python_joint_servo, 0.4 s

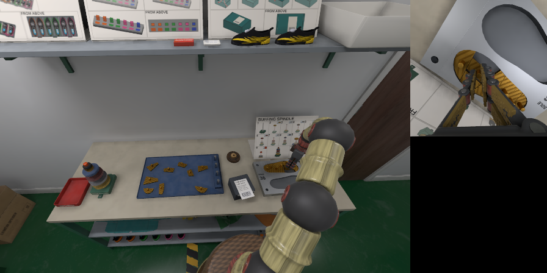R joints 51 44 23 68 1 45 -82, 471 -548 57, 0 1 -100, -50 87 0, 10. Torso joints 257. Base. Camera 55 159 951, 67 -21 -72, -30 -95 0
arm.servo_j([0.898, 0.763, 0.397, 1.195, 0.010, 0.784, -1.424])
arm.gripper.move(0.010)
torso.move(0.257)
base.move(0.000, 0.000, 0.000)

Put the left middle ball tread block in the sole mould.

arm.servo_j([0.893, 0.779, 0.391, 1.179, 0.010, 0.789, -1.419])
arm.gripper.move(0.007)
